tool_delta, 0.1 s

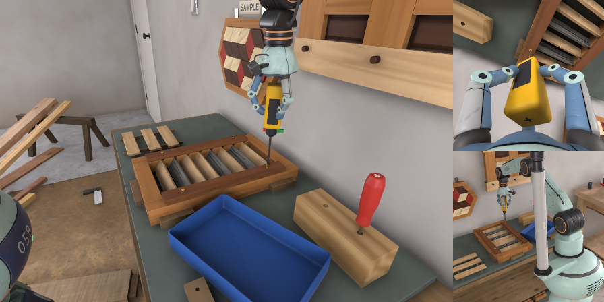R 116 209 599, 3 100 1, -35 0 94, 41, tips 0 -27 146, 23 14 144, -27 17 146. Base. Camera 1207, 0 47 88, 100 0 0

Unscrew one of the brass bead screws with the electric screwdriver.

R501500504500501500485t499527486i471482482m535479479
